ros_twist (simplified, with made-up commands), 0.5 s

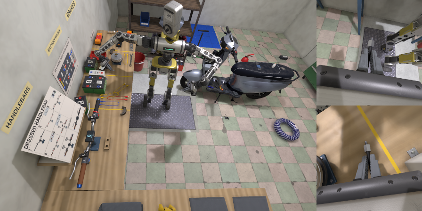R 124 -595 46, 14 55 -82, 97 -24 0, 8. L 356 219 109, 0 -71 -71, -100 0 0, 8. Base. Camera 1404 -158 1353, -55 7 -83, -5 99 12

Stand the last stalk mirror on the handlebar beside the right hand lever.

right_twist: {linear: {x: 0.000, y: -0.001, z: 0.021}, angular: {x: -0.01, y: 0.01, z: 0.00}}
right_gripper: {position: 0.000}
left_twist: {linear: {x: 0.000, y: 0.000, z: 0.000}, angular: {x: 0.00, y: 0.00, z: 0.00}}
left_gripper: {position: 0.000}
cmd_vel: {linear: {x: 0.000, y: 0.000}, angular: {z: 0.000}}
